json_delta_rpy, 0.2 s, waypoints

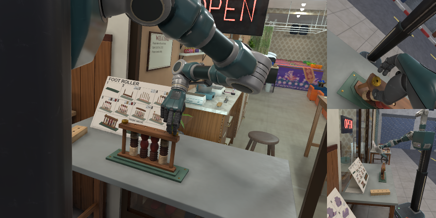R 385 -285 188, 3 -1 -100, -94 35 -4, 42, tips 15 19 124, 23 75 125, 6 75 125, -10 40 66, -21 39 60. Base. Camera -457 -191 504, 96 -5 -28, -3 -100 9

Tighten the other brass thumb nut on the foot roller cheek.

{"arm": {"position": {"x": 2.0, "y": -0.6, "z": -12.6}, "rotation": {"roll": -0.1, "pitch": 0.0, "yaw": -0.1}, "grip": 0.31, "thumb": {"thumb_x": 0.0, "thumb_y": 8.0, "thumb_z": 0.0}, "index": {"index_x": 0.0, "index_y": -9.0, "index_z": 0.0}, "middle": {"middle_x": 1.0, "middle_y": -8.0, "middle_z": 0.0}, "ring": {"ring_x": -0.1, "ring_y": -0.3, "ring_z": -0.2}, "little": {"little_x": -0.4, "little_y": 0.5, "little_z": -0.6}}, "base": {"forward": 0.0, "left": -0.1, "turn_left": 0.0}}
